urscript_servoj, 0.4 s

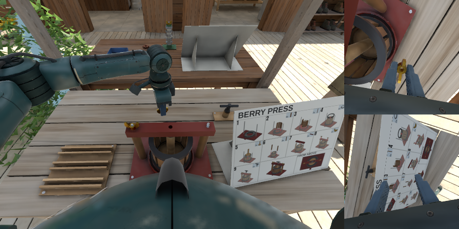R joints 142 104 -111 121 -91 103 74, 337 -460 342, 35 0 -94, -77 -57 -28, 52. L joints 85 18 -91 85 85 -87 -9, 484 37 177, 1 0 -100, 97 24 1, 18. Torso joints 413. Base. Head 0 49. Camera 108 0 579, 66 0 -75, 0 -100 0
servoj([2.4818, 1.8173, -1.9372, 2.1184, -1.5908, 1.7894, 1.2871]) # right
rq_move(134) # right
servoj([1.4868, 0.3159, -1.5930, 1.4908, 1.4880, -1.5131, -0.1492]) # left
rq_move(214) # left
set_torso([0.413])
set_base([0.000, 0.000, 0.0000])
set_head([0.0001, 0.8477])

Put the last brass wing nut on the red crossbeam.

servoj([1.5642, 0.1624, -1.5154, 1.5392, 1.5603, -1.6254, 0.2211]) # left
rq_move(254) # left
